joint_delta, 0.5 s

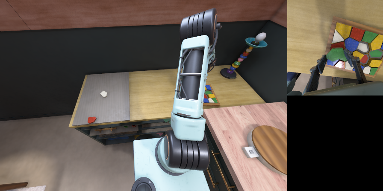R joints 10 49 -34 97 35 46 97, 454 -292 896, -2 1 -100, 39 -92 -1, 69. Torso joints 414. Base. Head -6 54. Camera -7 128 1540, 58 -6 -81, -10 -100 0

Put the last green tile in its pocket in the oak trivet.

R638634455241538637664492 E500499
